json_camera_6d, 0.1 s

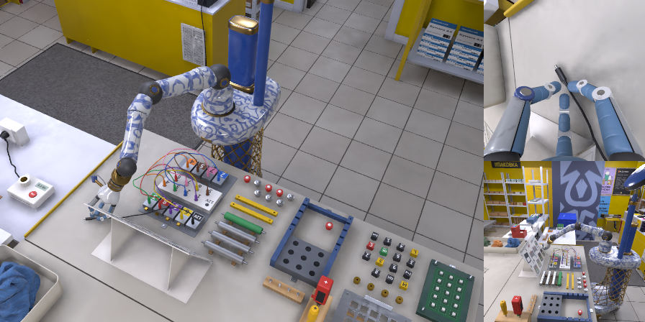R -578 215 1857, -56 76 33, 69 20 70, 14, tips 0 -15 146, 13 7 147, -13 7 146. Base. Camera 2382, 4 -69 -72
{"arm": {"position": [-0.578, 0.215, 1.857], "rotation": [-0.467, -0.620, 0.630, 0.686, 0.196, 0.701], "gripper": 0.014, "thumb": [0.000, -0.015, 0.146], "index": [0.013, 0.007, 0.147], "middle": [-0.013, 0.007, 0.146]}, "base": [0.000, 0.000, 0.000]}

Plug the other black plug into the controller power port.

{"arm": {"position": [-0.580, 0.218, 1.858], "rotation": [-0.467, -0.620, 0.631, 0.686, 0.197, 0.701], "gripper": 0.014, "thumb": [0.000, -0.015, 0.146], "index": [0.013, 0.007, 0.147], "middle": [-0.013, 0.007, 0.146]}, "base": [0.000, 0.000, 0.000]}
